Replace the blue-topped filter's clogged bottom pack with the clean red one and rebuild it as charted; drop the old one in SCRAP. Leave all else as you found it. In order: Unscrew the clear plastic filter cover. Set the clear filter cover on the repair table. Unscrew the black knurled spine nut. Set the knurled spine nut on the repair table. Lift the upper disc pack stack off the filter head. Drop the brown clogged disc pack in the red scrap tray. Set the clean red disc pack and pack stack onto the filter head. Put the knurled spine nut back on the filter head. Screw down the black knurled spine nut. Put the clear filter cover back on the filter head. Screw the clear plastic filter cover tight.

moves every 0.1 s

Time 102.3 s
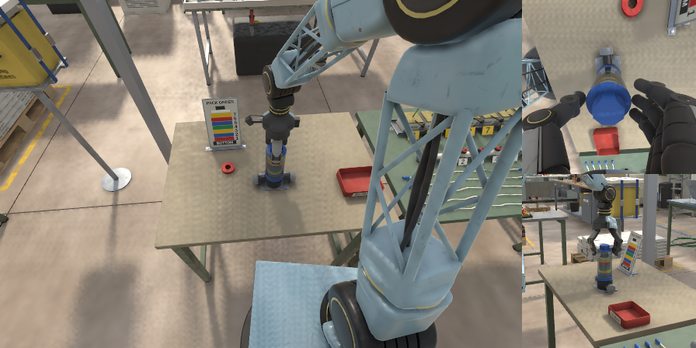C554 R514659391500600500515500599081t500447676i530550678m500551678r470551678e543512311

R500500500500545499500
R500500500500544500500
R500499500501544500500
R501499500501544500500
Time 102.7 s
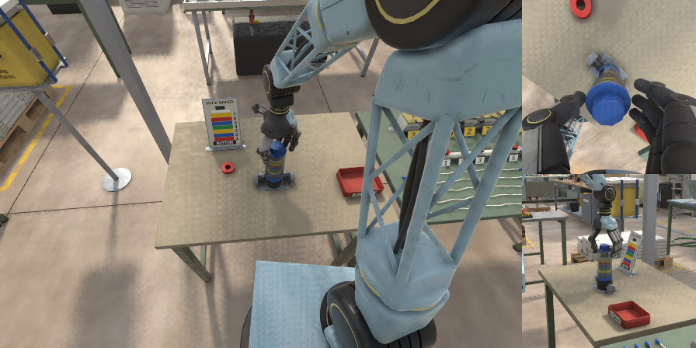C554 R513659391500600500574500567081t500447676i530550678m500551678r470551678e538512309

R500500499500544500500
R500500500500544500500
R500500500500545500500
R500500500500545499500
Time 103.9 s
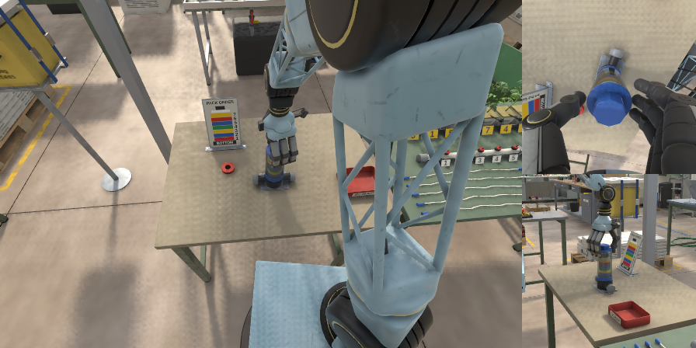C554 R514659391500600500530500405080t500447676i530550678m500551678r470551678e525513306

R500500500500509500500
hold
hold
Rt500501500i500499500m500499500r500499500
Rt500505500i500495500m500495500r500495500
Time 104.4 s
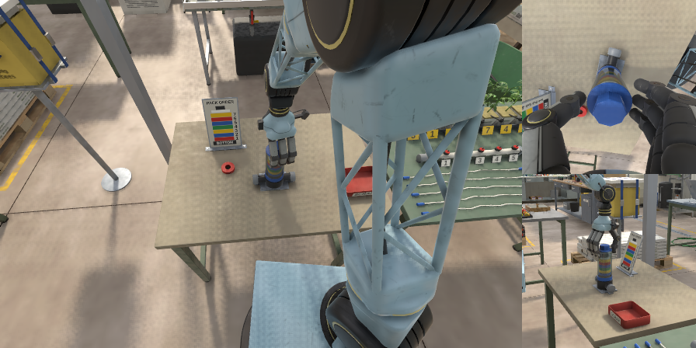C554 R514659391500600500527500404080t500447676i530550678m500551678r470551678e524513306

Rt500508500i500492500m500492500r500492500e496501498
Rt500511500i500489500m500489500r500489500
Rt500512500i500488500m500494500r500489500
Rt500499500i500488500m500501500r500488500
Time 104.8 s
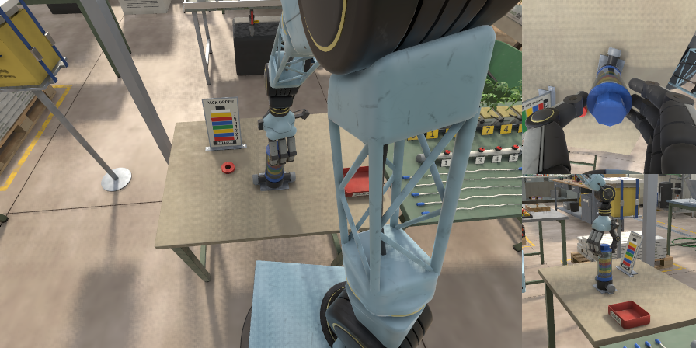C554 R514659391500600500527500404069t500454676i530540678m500546679r470540678e523513305

Ri500488500r500488500
Rt500505499i500500499m500496499r500499499
Rt500516497i500499499m500492499r500498498
R500500501500497500500t500525495i500496498m500488498r500494497
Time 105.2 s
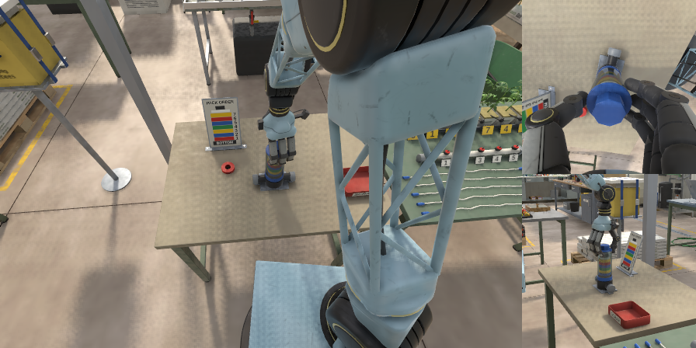C554 R514659391500600500527500404069t500454676i530535678m500546678r470536678e523513305

R500499500500481500500t500524495i500492499m500488499r500491498
R500499499500465500500t500523495i500491498m500486498r500490498
R500499499500457500500
R501499499500455501500t500523495
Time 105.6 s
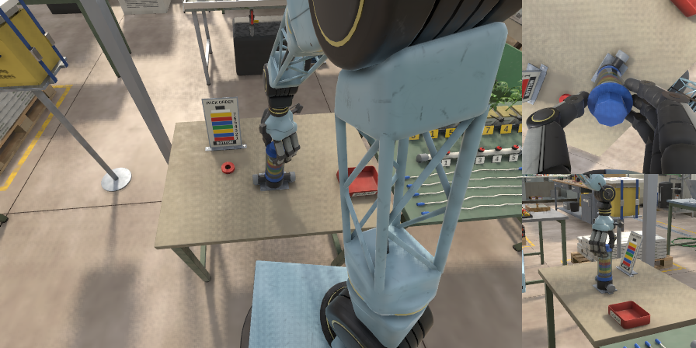C554 R513659391501600500566500425067t500456676i530534678m500546678r470536678e526513306

R501499499500454501500
R501499499500455500500
R501499499500455500500
R501499500499455500500
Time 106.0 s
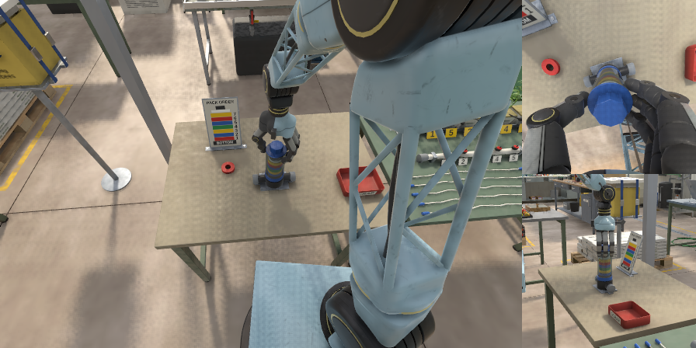C554 R513659391500600500599500484067t500456676i530534677m500546678r470536678e531512307

R501499500499455500500
R501499500500456500500
R502499500500456501500
R502499500499455500500
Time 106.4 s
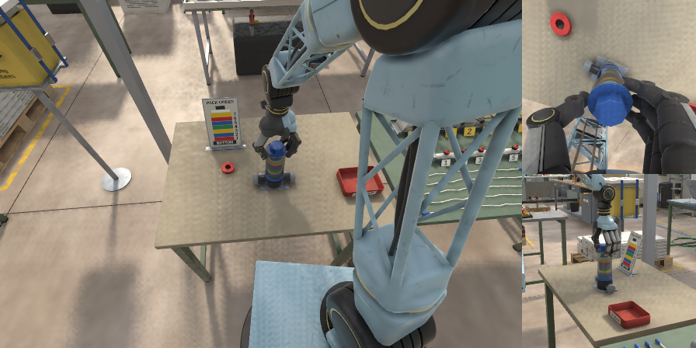C554 R513659391500600500587500549067t500456676i530534677m500546678r470536678e536512308

R501499501500455500500
R501499501500456500500
R501498501500456500500
R501498501499455500500
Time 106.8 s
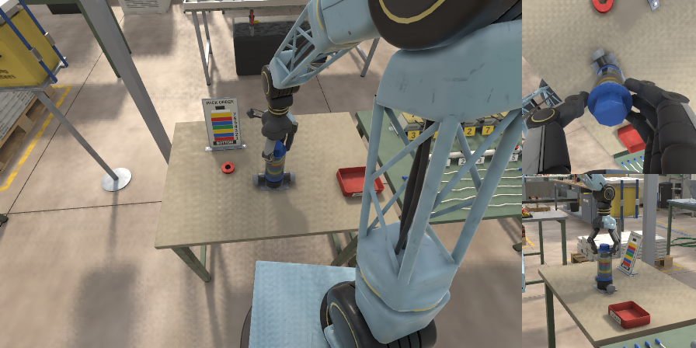C554 R513659391500600500536500593067t500456676i530534677m500546678r470536678e540512309

R501498501499455500500
R501498502500455500500
R501498502500455500500
R500498502499456500500
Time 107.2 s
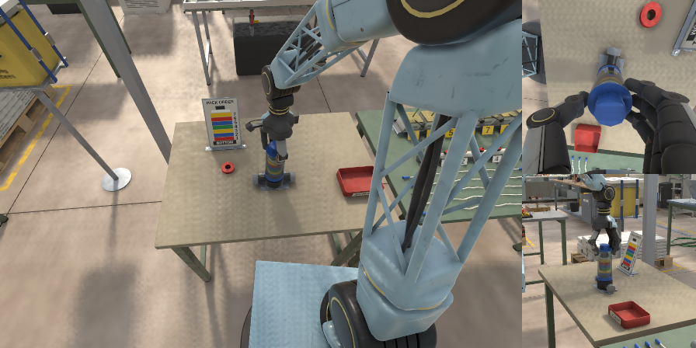C554 R514658391500600500469500595067t500456676i530534677m500546678r470536678e544512310

R500498502499456500500
R500498502500455500500
R500498501500455500500
R499498501499456500500
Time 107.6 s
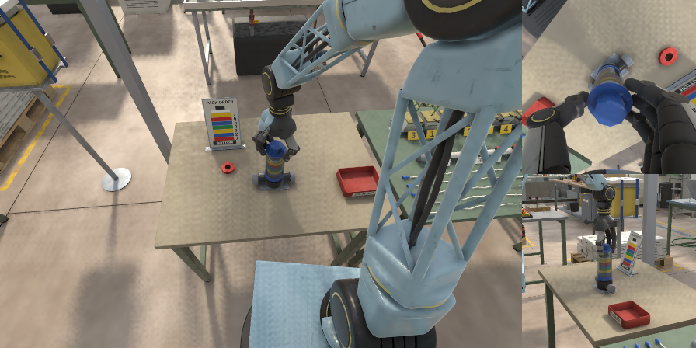C554 R514658391500600501416500554067t500456676i530534677m500546678r470536678e548512311

R499498501499455500500
R499498501500455500500
R499498501500455500500
R499498501500455500500
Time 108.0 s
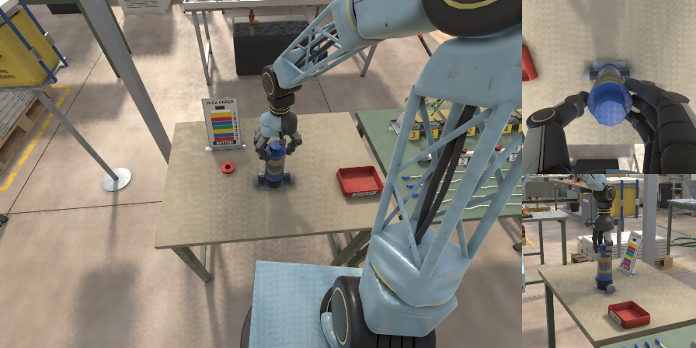C554 R514658391500600500401500489067t500456676i530534677m500546678r470536678e553513313

R499498501500456500500
R499498500500456500500
R498498500500455500500
R498498500500455500500
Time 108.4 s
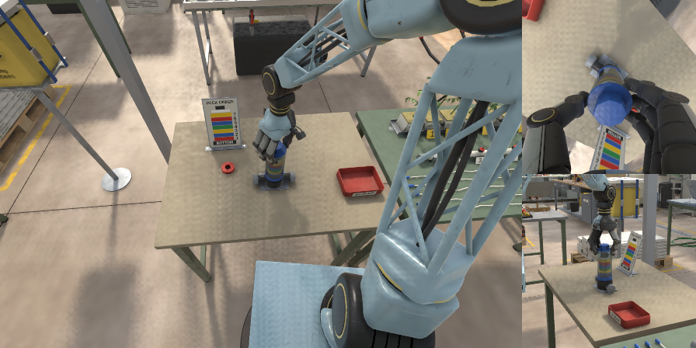C554 R514658391500600500430500429067t500456676i530534677m500546678r470536678e558514315

R499498500500455500500
R499498500500455500500
R499498499500455500500
R499498499500454500500
